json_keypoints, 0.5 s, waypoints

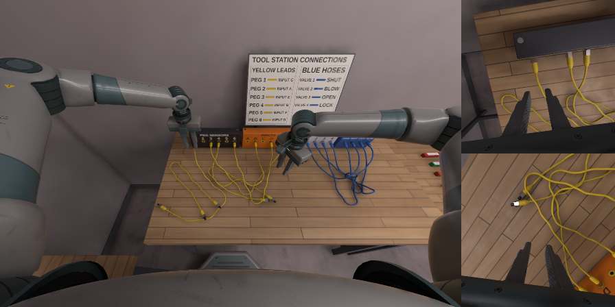R 510 -229 103, 0 0 -100, 87 49 0, 30. L 635 189 110, 0 0 -100, 0 -100 0, 30. Base. Head 0 52. Camera 132 -1 701, 61 0 -79, 0 -100 0
{"right": {"points": [509.7, -228.7, 223.2, 487.9, -241.6, 103.2, 531.7, -216.8, 103.2]}, "left": {"points": [635.6, 188.4, 230.1, 635.3, 163.5, 110.0, 635.3, 213.8, 110.1]}, "base": [0.0, 0.0, 0.000], "head": [-0.001, 0.908]}

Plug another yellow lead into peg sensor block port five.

{"right": {"points": [470.3, -188.6, 213.2, 470.3, -214.3, 93.3, 469.4, -164.0, 93.1]}, "left": {"points": [631.2, 188.6, 234.1, 631.3, 163.5, 114.0, 631.3, 213.8, 114.1]}, "base": [-0.1, 0.6, 0.000]}
